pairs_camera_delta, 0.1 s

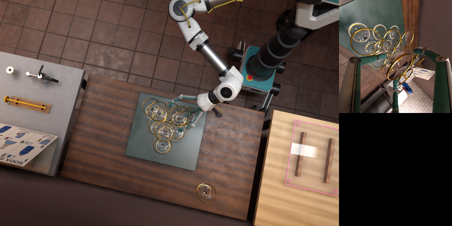R 50 16 1296, -63 38 67, -68 13 -72, 102, tips 0 -39 200, 59 33 199, -58 33 199. Base. Camera 1517, -1 -17 -99

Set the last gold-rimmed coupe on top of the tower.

position x=+0 y=+0 z=+0 grip=+2 thumb thumb_x=+0 thumb_y=-4 thumb_z=+0 index index_x=+1 index_y=+0 index_z=+0 middle middle_x=+0 middle_y=+0 middle_z=+0
